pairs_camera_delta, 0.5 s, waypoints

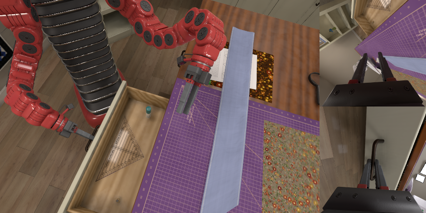R -297 145 794, 70 50 51, 65 -15 -75, 11. L 76 11 573, -34 93 14, 59 9 80, 32. Camera 848, 7 -42 -90

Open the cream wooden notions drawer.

R: position x=-36 y=-9 z=+8 rotation rx=+0.7 ry=-0.6 rz=+0.4 grip=-11 | L: position x=-62 y=+4 z=+29 rotation rx=+1.9 ry=+1.6 rz=+3.5
